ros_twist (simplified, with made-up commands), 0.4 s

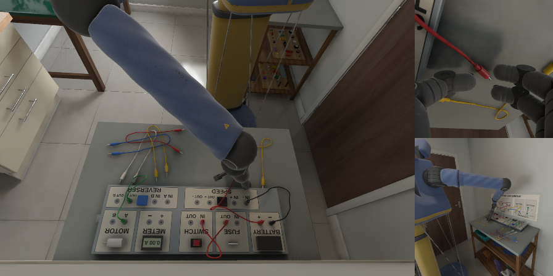R 691 -239 34, -24 30 -92, -95 -25 17, 20, tips 0 -22 158, 15 21 160, -15 21 160. Base. Camera 961 -482 793, -49 17 -86, 21 97 8

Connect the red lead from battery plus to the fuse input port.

twist: {linear: {x: -0.005, y: 0.018, z: -0.015}, angular: {x: 0.01, y: 0.00, z: 0.11}}
gripper: {position: 0.020}
thumb: {thumb_x: 0.000, thumb_y: 0.000, thumb_z: 0.000}
index: {index_x: 0.000, index_y: 0.000, index_z: 0.000}
middle: {middle_x: 0.000, middle_y: 0.000, middle_z: 0.000}
cmd_vel: {linear: {x: 0.000, y: 0.000}, angular: {z: 0.000}}
